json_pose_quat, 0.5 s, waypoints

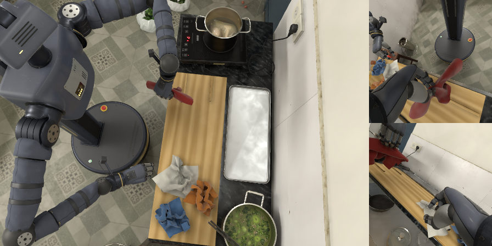R 406 -244 835, 42 35 -84, 77 34 53, 9, tips 15 30 124, 15 64 125, 7 44 74, -10 40 66, -21 39 59. L 435 110 928, 25 34 -91, 54 73 42, 0, tips 16 -41 123, 20 -55 125, 4 -57 124, -13 -52 122, -28 -54 109. Base. Camera 577 -389 2007, -4 30 -95, 99 14 1
{"right": {"position": [0.406, -0.244, 0.835], "rotation": [0.092, 0.505, 0.815, 0.269], "gripper": 0.009, "thumb": [0.015, 0.030, 0.124], "index": [0.015, 0.064, 0.125], "middle": [0.007, 0.044, 0.074], "ring": [-0.010, 0.040, 0.066], "little": [-0.021, 0.039, 0.059]}, "left": {"position": [0.435, 0.110, 0.928], "rotation": [0.069, 0.307, 0.927, 0.203], "gripper": 0.000, "thumb": [0.016, -0.041, 0.123], "index": [0.020, -0.055, 0.125], "middle": [0.004, -0.057, 0.124], "ring": [-0.013, -0.052, 0.122], "little": [-0.028, -0.054, 0.109]}, "base": [0.000, 0.000, 0.000]}

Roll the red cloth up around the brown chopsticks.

{"right": {"position": [0.406, -0.243, 0.836], "rotation": [0.094, 0.509, 0.812, 0.269], "thumb": [0.015, 0.029, 0.124], "middle": [0.007, 0.044, 0.073], "ring": [-0.010, 0.040, 0.065]}, "left": {"position": [0.408, 0.119, 0.924], "rotation": [0.103, 0.461, 0.861, 0.188], "thumb": [0.016, -0.046, 0.121], "index": [0.020, -0.051, 0.123], "middle": [0.004, -0.055, 0.124], "little": [-0.027, -0.055, 0.109]}}
